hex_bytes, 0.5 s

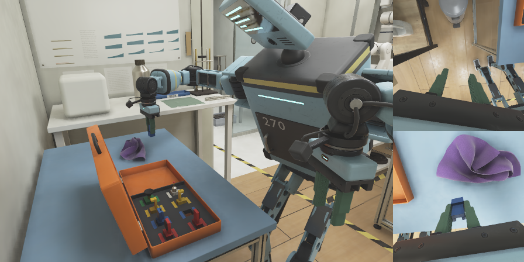R -220 373 1055, 0 100 2, -56 -1 83, 25. L 236 294 372, 0 100 0, -11 0 99, 44. Base. Camera 1293, -1 34 94, 100 3 0

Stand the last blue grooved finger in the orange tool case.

94824E7E080A7FD87AD90800800800800800800998800800800
